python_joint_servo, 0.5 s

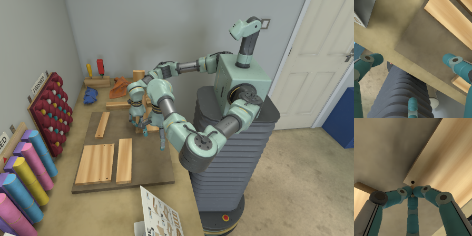R joints 73 16 -81 82 -143 111 21, 534 -48 87, 0 0 -100, -99 -14 0, 2, tips 0 -10 146, 8 4 146, -8 4 146. L joints 97 54 -82 124 -121 122 12, 400 244 273, 0 0 -100, 96 -29 0, 108, tips 0 62 146, 54 -31 146, -54 -31 147. Torso joints 427. Base. Camera 381 887 900, -6 -78 -63, -100 3 6
right.servo_j([1.267, 0.280, -1.417, 1.433, -2.497, 1.939, 0.360])
right.gripper.move(0.002)
right.move_thumb(0.000, -0.010, 0.146)
right.move_index(0.008, 0.004, 0.146)
right.move_middle(-0.008, 0.004, 0.146)
left.servo_j([1.691, 0.938, -1.434, 2.162, -2.118, 2.129, 0.210])
left.gripper.move(0.108)
left.move_thumb(0.000, 0.062, 0.146)
left.move_index(0.054, -0.031, 0.146)
left.move_middle(-0.054, -0.031, 0.147)
torso.move(0.427)
base.move(0.000, 0.000, 0.000)

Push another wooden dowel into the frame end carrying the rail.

right.servo_j([1.266, 0.284, -1.419, 1.437, -2.500, 1.938, 0.362])
right.gripper.move(0.000)
right.move_thumb(0.000, 0.001, 0.140)
right.move_index(-0.007, -0.004, 0.137)
right.move_middle(0.007, -0.004, 0.137)
left.move_thumb(0.000, 0.063, 0.147)
left.move_index(0.054, -0.032, 0.147)
left.move_middle(-0.053, -0.031, 0.147)
